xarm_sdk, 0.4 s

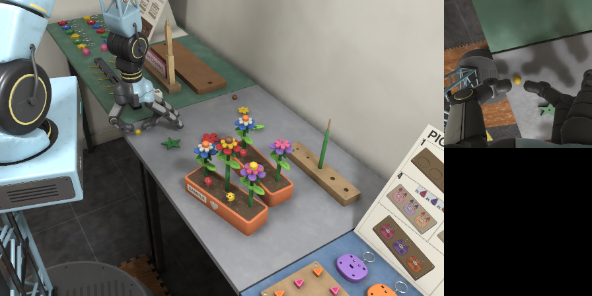R 306 342 19, -1 0 -100, 100 4 -1, 21, tips 0 -24 158, 30 125 157, 0 21 160, -30 125 157. Camera 276 -736 794, 21 75 -63, 97 -25 2
arm.set_servo_cartesian([305.9, 342.2, 18.9, -179.6, 0.3, 92.1])
arm.set_gripper_position(119)
arm.move_thumb(0.0, -23.8, 157.8)
arm.move_index(30.3, 124.8, 156.7)
arm.move_middle(0.0, 20.9, 160.1)
arm.move_ring(-30.3, 124.5, 156.5)

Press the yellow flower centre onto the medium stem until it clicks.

arm.set_servo_cartesian([305.5, 342.6, 9.9, -179.7, 0.2, 92.1])
arm.set_gripper_position(63)
arm.move_thumb(0.0, -18.8, 157.8)
arm.move_index(30.3, 124.9, 156.5)
arm.move_middle(0.0, 15.9, 160.1)
arm.move_ring(-30.3, 124.4, 156.4)
